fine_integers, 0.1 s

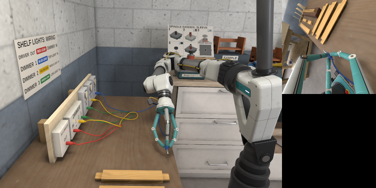R 418 57 56, 1 75 -67, -1 -67 -75, 11, tips 0 -10 198, 12 4 199, -11 5 199. Base. Camera 542 757 529, -2 -94 -35, -100 1 3
41776,5737,5639,-23001,117,-32,1050,0,-1023,19768,1157,448,19891,-1139,470,19896,0,0,0

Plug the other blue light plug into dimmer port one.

43350,5005,7046,-22972,1024,-423,0,0,-1001,19754,526,340,19733,-527,344,19732,-17,6,-2
